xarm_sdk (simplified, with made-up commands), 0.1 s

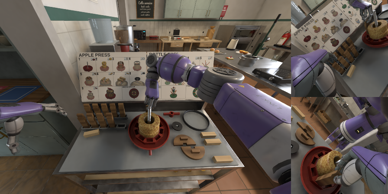R 502 -116 164, 2 25 -97, -99 13 2, 11, tips 15 34 125, 23 61 125, 7 60 126, -10 42 56. L 393 274 230, 0 0 -100, -87 49 0, 96, tips 15 24 116, 21 -118 116, 4 -118 118, -13 -119 114. Base. Head -12 38. Camera 137 -18 517, 77 -16 -61, -21 -98 0
right.set_servo_cartesian([501.7, -116.0, 164.2, 179.1, 14.6, -97.8])
right.set_gripper_position(102)
right.move_thumb(15.3, 34.0, 124.8)
right.move_index(23.5, 60.8, 125.4)
right.move_middle(6.5, 60.1, 125.8)
right.move_ring(-10.1, 41.8, 56.1)
left.set_servo_cartesian([392.6, 273.6, 229.7, 179.8, 0.0, -119.6])
left.set_gripper_position(850)
left.move_thumb(15.4, 24.1, 115.9)
left.move_index(20.9, -118.0, 116.5)
left.move_middle(4.0, -118.1, 117.7)
left.move_ring(-12.6, -119.2, 114.5)
base.move(0.0, 0.0, 0.0)
head.move(-12.0, 37.9)

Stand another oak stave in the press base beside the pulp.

right.set_servo_cartesian([502.2, -114.9, 182.2, 179.1, 14.8, -100.1])
right.set_gripper_position(195)
right.move_thumb(15.4, 27.9, 124.7)
right.move_index(23.5, 65.9, 125.4)
right.move_middle(6.5, 65.8, 125.7)
right.move_ring(-10.1, 40.6, 61.3)
left.set_servo_cartesian([392.5, 273.7, 229.8, 179.8, 0.0, -119.6])
left.move_thumb(14.7, 24.3, 116.3)
left.move_index(21.0, -117.8, 116.5)
left.move_middle(3.3, -118.2, 117.5)
left.move_ring(-12.9, -119.4, 114.5)
base.move(-0.1, -0.1, 0.0)
head.move(-11.9, 38.0)
